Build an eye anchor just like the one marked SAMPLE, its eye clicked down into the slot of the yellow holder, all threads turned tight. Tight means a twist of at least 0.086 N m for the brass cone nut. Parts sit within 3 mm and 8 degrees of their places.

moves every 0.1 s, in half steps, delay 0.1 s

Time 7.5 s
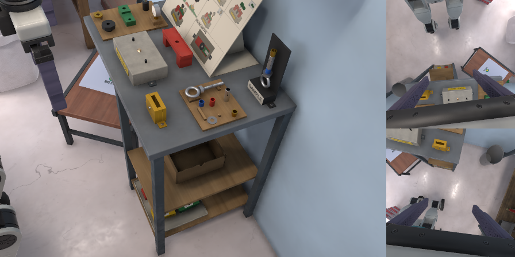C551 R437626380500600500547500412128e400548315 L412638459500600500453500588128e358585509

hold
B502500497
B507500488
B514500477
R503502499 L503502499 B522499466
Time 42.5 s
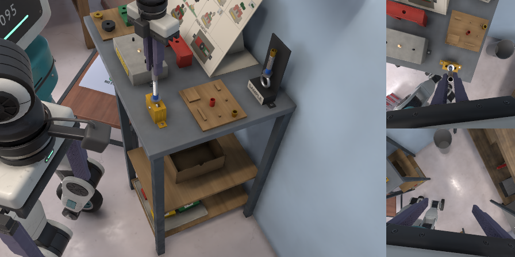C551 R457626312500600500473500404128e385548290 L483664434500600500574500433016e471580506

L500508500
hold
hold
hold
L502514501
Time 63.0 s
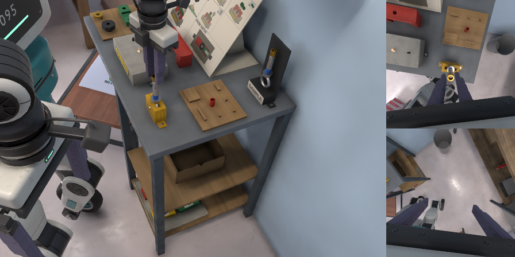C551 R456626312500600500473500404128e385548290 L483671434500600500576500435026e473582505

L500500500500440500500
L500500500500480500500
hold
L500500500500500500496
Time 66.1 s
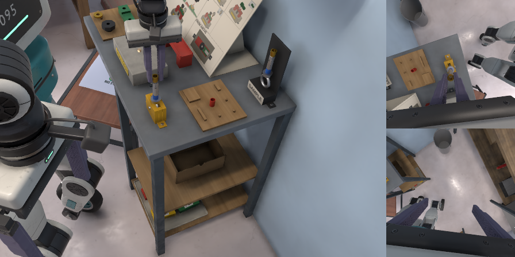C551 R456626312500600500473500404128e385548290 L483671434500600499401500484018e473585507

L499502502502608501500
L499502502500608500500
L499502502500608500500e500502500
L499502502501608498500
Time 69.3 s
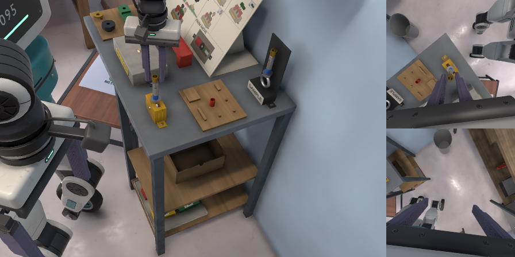C551 R456626312500600500473500404128e385548290 L483671434500600500400500497026e473586506

L500500500500394500500
L500500500500392500500
L500500500500392500500e500494500
L500500500500392500500
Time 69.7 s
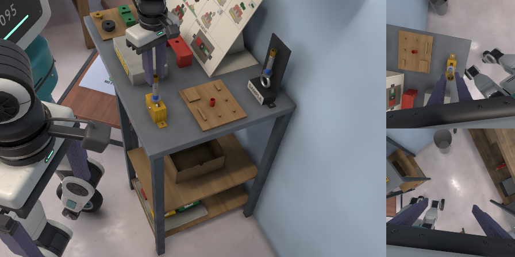C551 R456626312500600500473500404128e385548290 L483671434500600500435500424026e473585506

L500498500500392500500e498490499
L500500500500392500500
L500500500500392500500
L500500500500392500500e498492499
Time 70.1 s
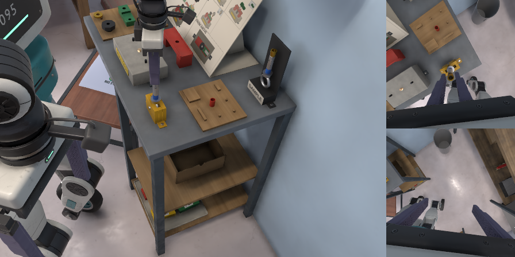C551 R456626312500600500473500404128e385548290 L483671434500600500513500401026e473583506

L500500500500392500500
L500500500500392500500
L500500500500400500500e499492497
L500500500500440500500
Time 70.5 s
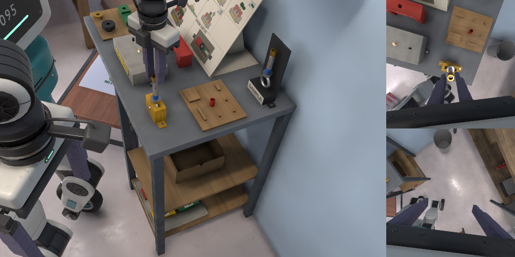C551 R456626312500600500473500404128e385548290 L483671434500600500582500443026e473582505

L500500500500480500500
hold
L500500500500500500496
hold
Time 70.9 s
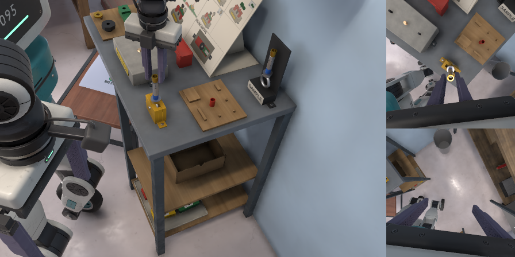C551 R457626312500600500473500404128e385548290 L483671434500600500595500467026e473581505

hold
hold
L500500500500500500496
hold
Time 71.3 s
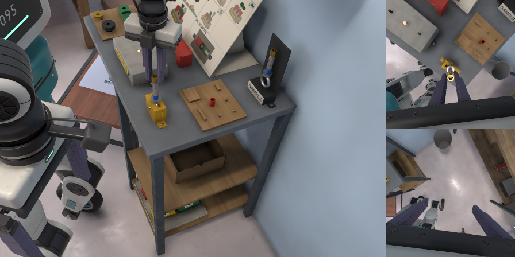C551 R457626312500600500473500404128e385548290 L483671434500600500595500467018e473581505

L500500500500500500496
hold
L500500500500500500496
hold
L500500500500500500505
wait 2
L500502500500548500500
L500502500500594500500
L500502500500606500500e501506503
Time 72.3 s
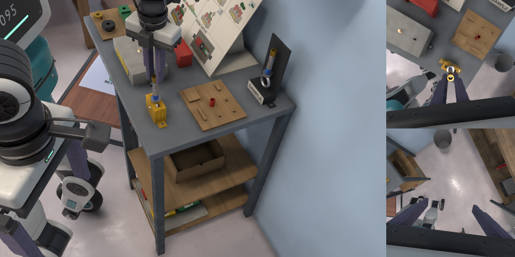C551 R456626312500600500473500404128e385548290 L483671434500600500583500445018e473582505

L500502500500606500500
L500502500500608500500
L500502500500608500500e500502500
L500502500500608500500
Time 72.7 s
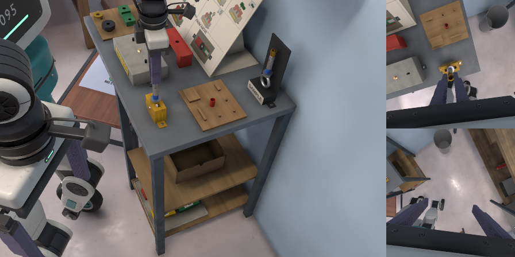C551 R456626312500600500473500404128e385548290 L483671434500600500515500401018e473584506

L500502500500608500500
L500502500500608500500e501504503
L500502500500608500500
L500502500500608500500
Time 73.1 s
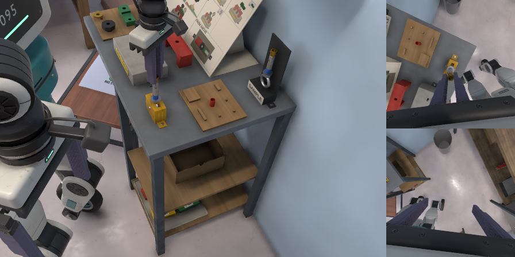C551 R457626312500600500473500404128e385548290 L483671434500600500437500422018e473584506

L500502500500608500500e501506503
L500502500498608499500
L500502500500608500500e500500500
L500502500500608500500
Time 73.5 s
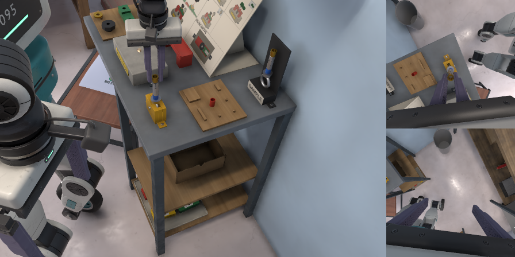C551 R456626312500600500473500404128e385548290 L483671434500600500400500494018e473586506

L500502500500608500500
L500502500500608500500e501504503
L500502500500606500500
L500502500500606500500
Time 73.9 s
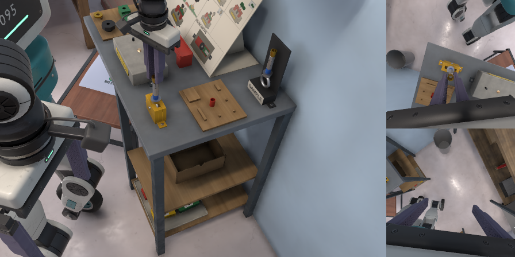C551 R457626312500600500473500404128e385548290 L483671434500600500429500570018e474586506

L500502500500608500500e500500500
L500502500500608500500
L500502500500608500500
L500502500500608500500e500504504
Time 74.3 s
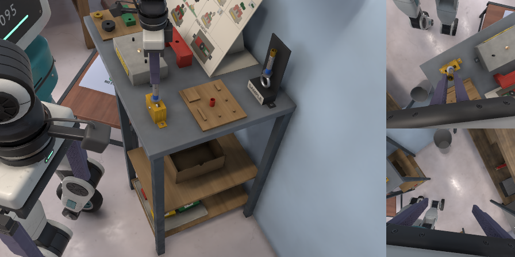C551 R456626312500600500473500404128e385548290 L483671434500600500504500600018e474587506

L500502500500608500500
L500502500500608500500
L500502500500600500510e499502502
L500502500500562500508
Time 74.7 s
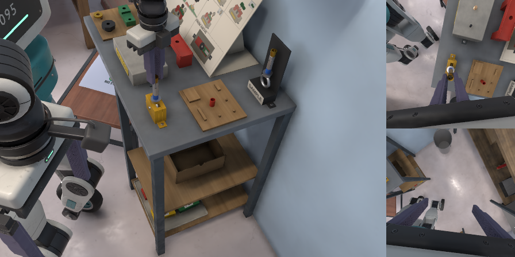C551 R456626312500600500473500404128e385548290 L483671434500600500576500565018e474588507

hold
L500502500500502500500
hold
hold
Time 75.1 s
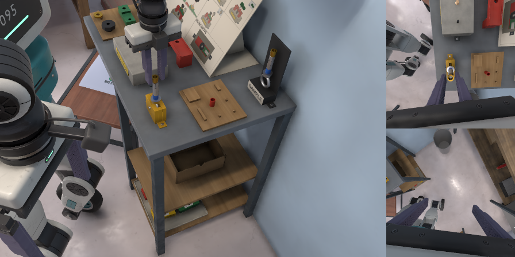C551 R457626312500600500473500404128e385548290 L483671434500600500586500550026e474588507

L500500500500492500500
L500500500500454500500
L500500500500412500500
L500500500500396500500e498494504
